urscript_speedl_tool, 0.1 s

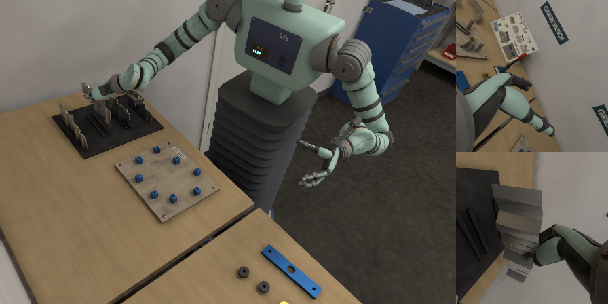R -356 715 965, -51 64 57, -74 0 -67, 0, tips 14 33 105, 19 43 104, 4 43 103. L 271 531 571, -99 -8 -7, -3 -39 92, 81, tips 13 10 103, 18 -89 104, 3 -89 105. Base. Camera 854, 11 68 73, 99 -17 0

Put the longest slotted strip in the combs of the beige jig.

speedl(in_tool([-0.002, -0.011, -0.055, -0.31, 0.00, -0.27]), a=5) # right
rq_move(255) # right
set_thumb([0.000, 0.000, 0.000]) # right
set_index([0.000, 0.000, 0.000]) # right
set_middle([0.000, 0.000, 0.000]) # right
speedl(in_tool([0.000, 0.000, 0.000, 0.00, 0.00, 0.00]), a=5) # left
rq_move(0) # left
set_thumb([0.000, 0.000, 0.000]) # left
set_index([0.000, 0.000, 0.000]) # left
set_middle([0.000, 0.000, 0.000]) # left
set_base([0.000, 0.000, 0.00])
